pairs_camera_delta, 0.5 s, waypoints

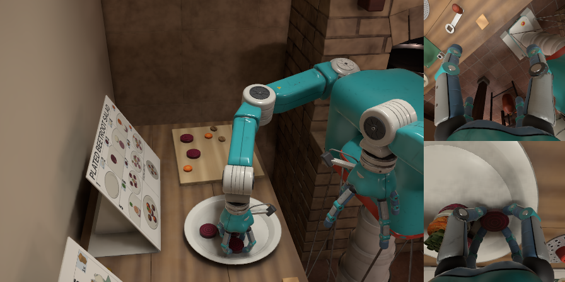R 63 271 1079, 0 84 54, -61 43 -66, 42, tips 0 -27 123, 28 0 123, 0 28 123, -28 0 122. L 296 148 803, 0 84 54, -24 -53 82, 126, tips 0 73 123, 73 0 123, 0 -73 123, -73 0 123. Base. Camera 835, 0 -84 -54

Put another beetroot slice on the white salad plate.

R: position x=-1 y=+5 z=+3 rotation rx=+0.0 ry=+0.3 rz=+0.3 grip=-15 thumb thumb_x=+0 thumb_y=+3 thumb_z=-1 index index_x=-5 index_y=+0 index_z=-1 middle middle_x=+0 middle_y=-5 middle_z=-1 ring ring_x=+3 ring_y=+0 ring_z=-1 | L: position x=+0 y=-1 z=+0 rotation rx=-0.1 ry=+0.0 rz=+0.0 | base forward=-1 left=+0 turn_left=+0.0
